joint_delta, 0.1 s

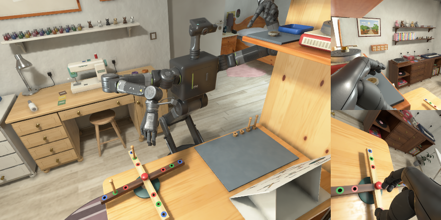R joints 62 105 -52 134 65 -81 72, 323 -468 228, -2 -4 -100, 78 -63 1, 43, tips 15 18 124, 24 75 125, 6 76 125, -10 40 66, -21 39 60. L joints 118 43 -35 100 98 -85 66, 332 113 680, 14 -74 -65, -88 21 -43, 96, tips 15 12 123, 21 -106 124, 4 -106 125, -13 -107 122, -28 -104 102. Torso joints 290. Base. Camera 968 -710 848, -75 37 -55, 48 88 -7

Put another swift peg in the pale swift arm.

R504375567498511432446499t500500500i500500500m500499500r500500500l500500500 B500500500
